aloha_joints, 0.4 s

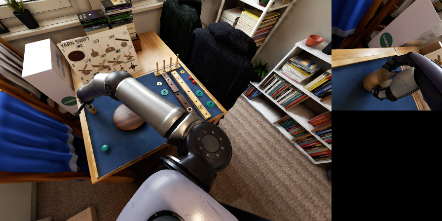R joints 97 4 24 49 -56 -18 35, 685 -76 54, 0 0 -100, 99 10 0, 44, tips 13 13 104, 20 68 105, 5 70 105, -9 34 55. Torso joints 747. Base. Head -52 59. Camera 94 -54 664, 32 -40 -86, -78 -62 0
[1.698, 0.065, 0.411, 0.862, -0.976, -0.319, 0.610, 0.54, 0.013, 0.013, 0.104, 0.020, 0.068, 0.105, 0.005, 0.070, 0.105, -0.009, 0.034, 0.055, 0.747, 0.000, 0.000, 0.000, -0.902, 1.033]

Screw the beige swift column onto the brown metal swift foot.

[1.686, 0.060, 0.409, 0.848, -0.975, -0.317, 0.612, 0.60, 0.013, 0.011, 0.104, 0.020, 0.069, 0.105, 0.005, 0.068, 0.105, -0.009, 0.033, 0.055, 0.747, 0.000, 0.000, 0.000, -0.902, 1.031]
